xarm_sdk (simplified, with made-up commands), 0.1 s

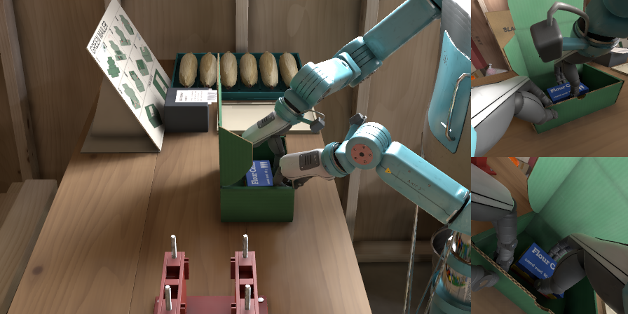R 506 4 51, 0 0 -100, 100 5 0, 51, tips 15 14 124, 21 80 125, 4 81 125. L 442 68 64, 9 -54 -84, -100 -5 -7, 0, tips 14 -41 124, 17 -53 125, 4 -53 125. Base. Camera 565 1239 772, -1 -88 -48, -100 1 0
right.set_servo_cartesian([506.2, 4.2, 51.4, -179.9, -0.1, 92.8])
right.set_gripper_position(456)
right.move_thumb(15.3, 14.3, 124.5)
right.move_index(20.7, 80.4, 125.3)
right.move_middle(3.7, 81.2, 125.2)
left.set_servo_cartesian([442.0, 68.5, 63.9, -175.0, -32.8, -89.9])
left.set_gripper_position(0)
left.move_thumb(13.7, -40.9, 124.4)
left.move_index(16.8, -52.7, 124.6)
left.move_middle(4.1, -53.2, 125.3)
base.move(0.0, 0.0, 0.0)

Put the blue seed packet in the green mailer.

right.set_servo_cartesian([506.8, 3.5, 51.4, -179.9, -0.2, 92.8])
right.set_gripper_position(320)
right.move_thumb(16.3, 24.3, 123.5)
right.move_index(20.7, 74.4, 125.3)
right.move_middle(3.8, 77.5, 124.5)
left.set_servo_cartesian([442.0, 68.9, 62.5, -175.1, -32.7, -89.8])
left.set_gripper_position(2)
left.move_thumb(13.7, -65.9, 113.4)
left.move_index(19.8, -36.0, 116.7)
left.move_middle(4.2, -44.2, 120.3)
base.move(-0.1, 0.0, 0.0)
